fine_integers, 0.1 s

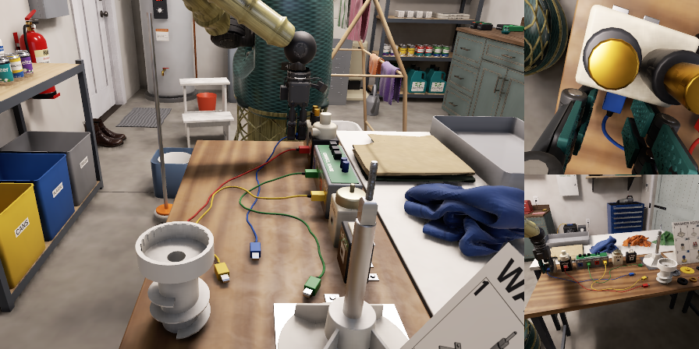R 568 -14 855, 1 0 -100, 100 -3 1, 36. Base. Camera 1691 -164 1242, -90 4 -42, 4 100 2
56783,-1392,85517,22515,21820,172,3596,0,0,0

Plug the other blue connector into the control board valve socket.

56748,-1610,85897,22517,21819,172,3598,-1,0,4
